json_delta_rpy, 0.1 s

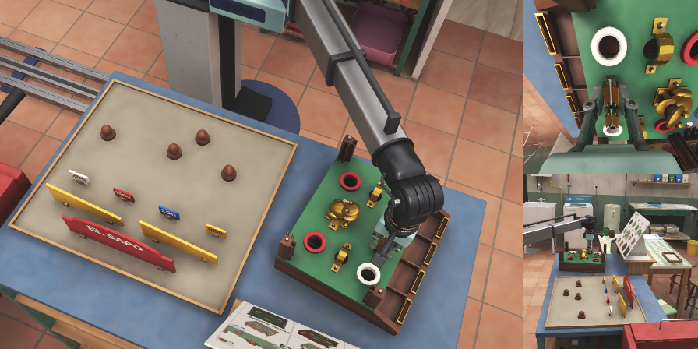R 587 -685 105, -2 0 -100, -99 15 2, 23. Base. Camera 468 -1203 1147, -16 48 -86, 93 37 4

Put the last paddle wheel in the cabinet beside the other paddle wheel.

{"arm": {"grip": 0.41}}
